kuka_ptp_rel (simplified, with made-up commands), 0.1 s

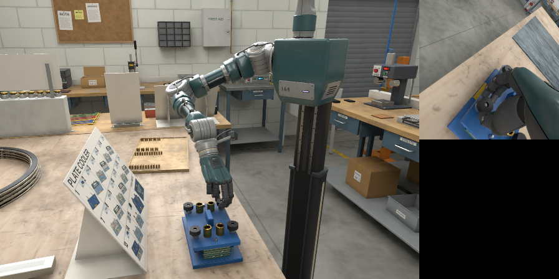R joints 58 43 -84 107 66 -45 -8, 463 -4 85, 3 -1 -100, 33 94 0, 21, tips 15 30 124, 25 67 125, 6 65 125, -10 42 56, -22 41 51. Torso joints 874. Base. Camera 1042 529 545, -67 -67 -32, -71 71 0

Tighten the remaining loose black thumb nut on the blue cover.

PTP_REL {A1 -2.98, A2 -0.35, A3 2.07, A4 2.54, A5 -9.75, A6 -3.68, A7 13.11}
GRIP(5.9)
